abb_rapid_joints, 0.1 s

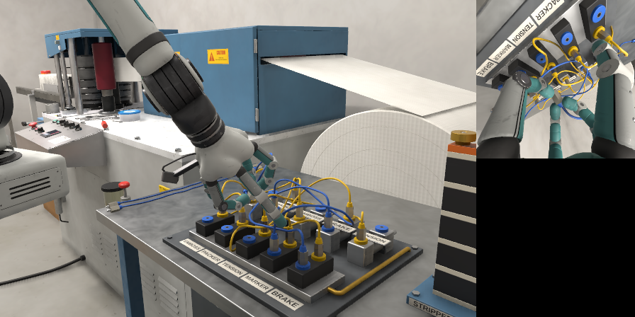R joints 74 14 131 68 32 -115, 306 -420 941, 56 -19 -81, 77 -25 59, 20, tips 0 -17 132, 89 -29 145, 12 14 133, -11 14 133, -89 -29 145. Torso joints 654. Base. Camera -289 -756 1189, 82 50 -26, 51 -86 -3
MoveAbsJ [74.3,14.2,130.8,68.5,31.7,-115.3], vmax, fine, tool0;
g_MoveTo 20.1;
Set_thumb [0.0,-17.5,132.2];
Set_index [89.3,-28.8,144.8];
Set_middle [11.7,14.5,133.1];
Set_ring [-11.2,14.2,133.1];
Set_little [-89.1,-29.0,145.0];
Set_torso [654.2];
Set_base [0.0,0.0,0.0];

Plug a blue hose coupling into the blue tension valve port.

MoveAbsJ [75.8,15.6,130.0,68.8,32.4,-117.0], vmax, fine, tool0;
g_MoveTo 5.3;
Set_thumb [0.0,-12.5,128.3];
Set_index [89.0,-28.7,144.9];
Set_middle [5.2,10.4,128.6];
Set_ring [-5.4,10.9,130.0];
Set_little [-89.6,-29.2,145.0];
Set_base [0.1,0.0,0.0];
